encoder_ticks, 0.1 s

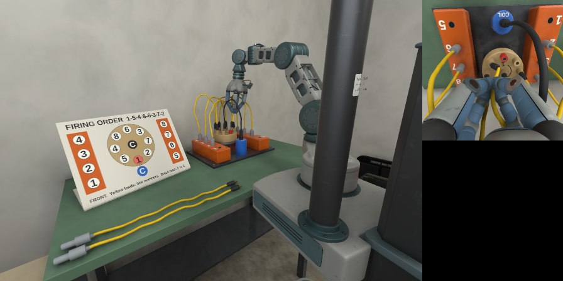R joints 42 -47 28 62 -34 82 -16, 633 -9 230, 10 9 -99, 57 81 13, 0, tips 0 -7 160, 9 0 160, 0 11 158, -13 0 158. Torso joints 577. Base. Camera -284 476 355, 90 -33 -27, -36 -93 -5
2522,1517,2364,2759,1662,2982,1870,0,0,-7,160,9,0,160,0,11,158,-13,0,158,577,0,0,2048

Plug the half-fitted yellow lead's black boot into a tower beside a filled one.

2418,1662,2324,2792,1591,2989,1901,0,0,33,127,-42,0,109,0,-36,113,37,0,112,577,0,0,2048
